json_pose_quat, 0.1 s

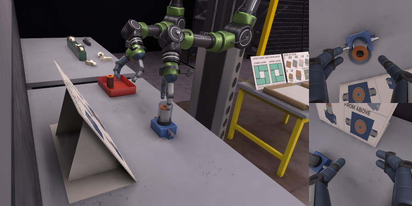R 549 -122 174, 66 14 -74, 21 -98 0, 65, tips 0 -42 146, 12 41 147, -12 41 147. L 548 97 138, 0 0 -100, 73 68 0, 75, tips 0 47 145, 12 -45 147, -12 -45 147. Base. Camera 1246 554 523, -73 -54 -43, -62 78 7
{"right": {"position": [0.549, -0.122, 0.174], "rotation": [0.039, -0.927, -0.098, -0.359], "gripper": 0.065, "thumb": [0.000, -0.042, 0.146], "index": [0.012, 0.041, 0.147], "middle": [-0.012, 0.041, 0.147]}, "left": {"position": [0.548, 0.097, 0.138], "rotation": [0.003, 0.400, 0.917, -0.001], "gripper": 0.075, "thumb": [0.000, 0.047, 0.145], "index": [0.012, -0.045, 0.147], "middle": [-0.012, -0.045, 0.147]}, "base": [0.000, 0.000, 0.000]}

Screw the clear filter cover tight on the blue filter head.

{"right": {"gripper": 0.066}, "left": {"position": [0.540, 0.133, 0.179], "rotation": [0.001, 0.400, 0.917, -0.001], "middle": [-0.012, -0.046, 0.147]}}
